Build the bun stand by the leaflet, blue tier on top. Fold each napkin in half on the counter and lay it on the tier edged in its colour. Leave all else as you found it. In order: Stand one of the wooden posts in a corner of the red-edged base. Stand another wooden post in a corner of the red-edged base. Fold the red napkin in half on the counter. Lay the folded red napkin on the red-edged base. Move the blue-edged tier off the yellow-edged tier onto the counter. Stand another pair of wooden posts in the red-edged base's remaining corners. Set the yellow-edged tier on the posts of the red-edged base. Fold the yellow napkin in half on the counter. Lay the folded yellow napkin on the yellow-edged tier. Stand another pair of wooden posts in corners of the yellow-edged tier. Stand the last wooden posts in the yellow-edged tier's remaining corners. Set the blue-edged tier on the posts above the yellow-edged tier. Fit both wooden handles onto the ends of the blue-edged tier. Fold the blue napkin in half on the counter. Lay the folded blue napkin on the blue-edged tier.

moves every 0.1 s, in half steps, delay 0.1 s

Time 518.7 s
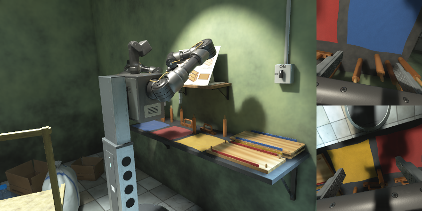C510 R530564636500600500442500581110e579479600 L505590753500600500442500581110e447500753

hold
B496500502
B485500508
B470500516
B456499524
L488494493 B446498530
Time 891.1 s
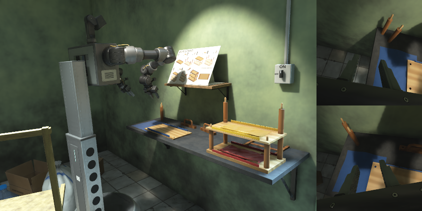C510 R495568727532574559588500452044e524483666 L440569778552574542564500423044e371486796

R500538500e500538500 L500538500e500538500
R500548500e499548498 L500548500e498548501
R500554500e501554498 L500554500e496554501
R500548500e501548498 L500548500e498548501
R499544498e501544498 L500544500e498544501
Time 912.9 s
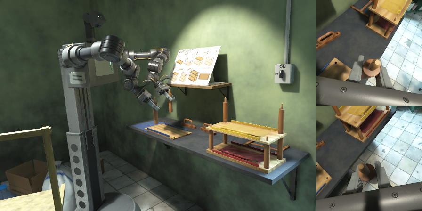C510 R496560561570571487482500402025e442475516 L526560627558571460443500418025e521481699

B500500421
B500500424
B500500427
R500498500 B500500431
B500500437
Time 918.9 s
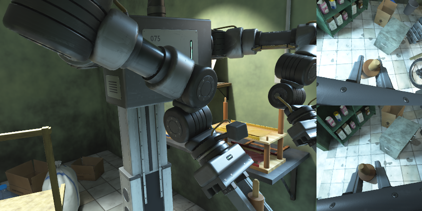C510 R548560331551571451431500427025e479475323 L610560370527571435408500462025e645481435

B499500509
B500500516
B500500523
R504500501 L504500501 B500500529
B500500536
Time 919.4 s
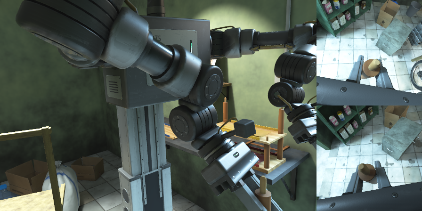C510 R555560334554570454435500424025e488475322 L614560377531571436410500457025e647481444

B500500542
B500500548
B500500554
R501500502 L501500502 B500500559
R502500501 B500500563
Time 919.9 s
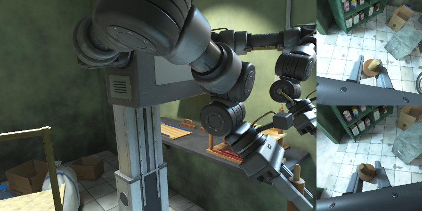C510 R577560346561570464449500414025e515475322 L628560398541571442419500442025e648481472

L501500504 B500500568
B500500572
B500500576
B500500579
B500500581
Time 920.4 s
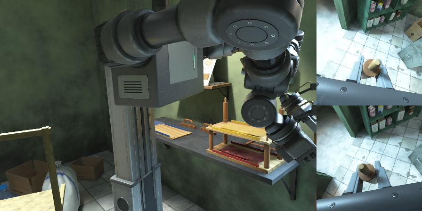C510 R608560373569571483476500403025e552475331 L642560438556571457439500421025e641481511

B500500585
R501500502 B500500585
B500500586
R499498502 B500500586
B500500586
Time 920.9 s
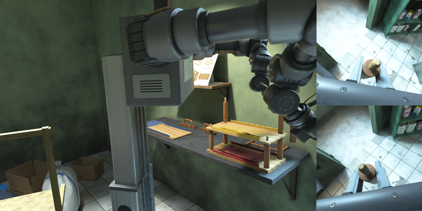C510 R630560407571571503505500400025e592475354 L644560479566571474464500407025e620481553

B500500586
B500500586
B500500583
B500500581
B500500578
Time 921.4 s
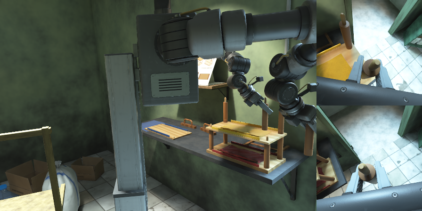C510 R641560451566571525535500407025e621475388 L633560523571571496494500400025e587481585

B500500574
B500500571
B500500566
R499500498 B500500561
R499500496 B500500557
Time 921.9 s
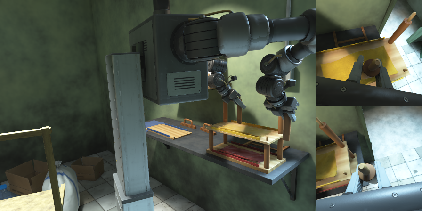C510 R640560491556571543561500420025e637475421 L611560558569571516523500403025e553481603

B500500550
B500500545
L501498498 B500500539
B500500533
R501500498 B500500527
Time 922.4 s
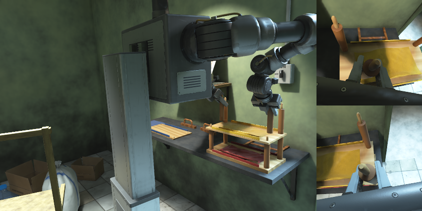C510 R634560511550570551572500430025e642475443 L596560573566571526537500407025e531481610

L501500498 B500500520
B500500513
R501498496
hold
hold
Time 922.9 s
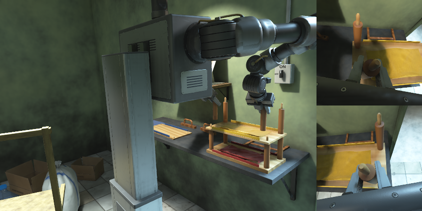C510 R632560518547571553575500434025e643475449 L590560578564571530542500409025e525481610

hold
hold
hold
R501502498500496500500 L494500502500502500500
R507502494500492500500 L488502503500504500500
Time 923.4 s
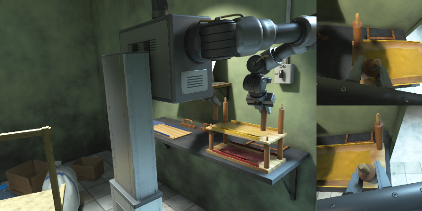C510 R632560518547570553575500434025e644475447 L590560578564571530542500409025e524481611

R511506489500488500500 L480504503500508500500
R513504488500486500500 L476506504499508498500
R511506489500486500500 L476510504499508498500
R508508492500488500500 L480514503500506500500
R502514493 L486516502500504500500
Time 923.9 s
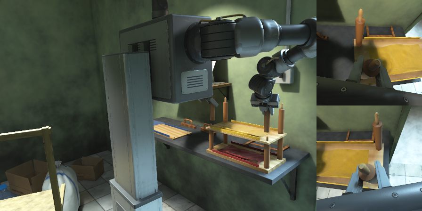C510 R635562515541571558582499443025e647480432 L585562579566571526536500407025e513486616

R499518496 L493516498
R497516497 L497516497
R498510499 L499510498
R498506499 L498506499
hold
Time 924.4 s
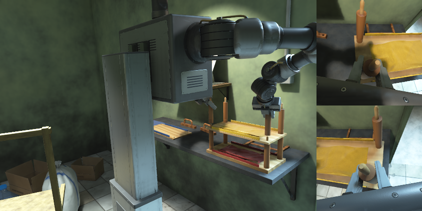C510 R634565514540571558583499444025e647484430 L584565579566570525535500407025e510490617

hold
hold
L500500500
R500502500 L500502500
L501504502
R500504500 L501504502
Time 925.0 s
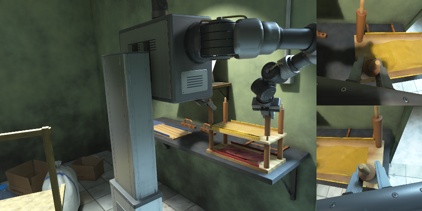C510 R634566514540571558583499444025e647484430 L584566578566570525536500407025e510491617

R500506500 L500504500
R499508498 L500506500
R499508498 L500510500
R500510500 L498512501
R500512500 L498512499
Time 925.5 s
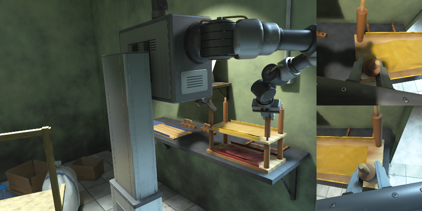C510 R634568514540571558583499444025e647486430 L584568579566570525535500407025e508493617

R498512501 L500510500
R498510501 L500510500
R500510500 L500510500
R499510498 L498510501
R499510498 L498510501
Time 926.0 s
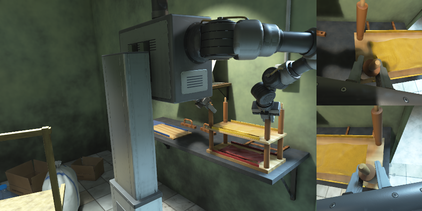C510 R634571514540571558583499444025e647489429 L584571579566570525536500407025e507496617

R500510500 L498510501
R500508500 L500508500
R498508501 L500508500
L500510500
R501510502501500502500
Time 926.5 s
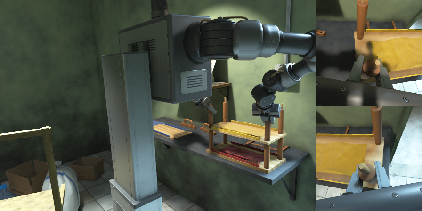C510 R634572514541570558583499444025e646491429 L584572579567570525536500407025e506498617

hold
hold
hold
R501506502498500501515 L501506502499500502515
R501502502498500501529 L501504502499500502529
